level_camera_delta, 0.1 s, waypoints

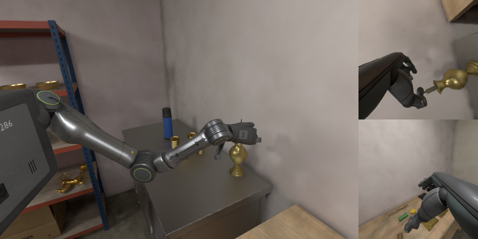R 83 153 -27, 57 66 50, 81 -33 -49, 114, tips 18 -13 147, 25 124 148, 5 125 149, -15 125 145, -33 123 122. L 272 368 739, 20 37 91, -97 -6 24, 30, tips 19 -23 128, 19 -89 130, 8 -52 88, -12 -48 78, -25 -46 71. Camera 653, -2 34 94, 100 5 0

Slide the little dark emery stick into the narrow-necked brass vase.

done
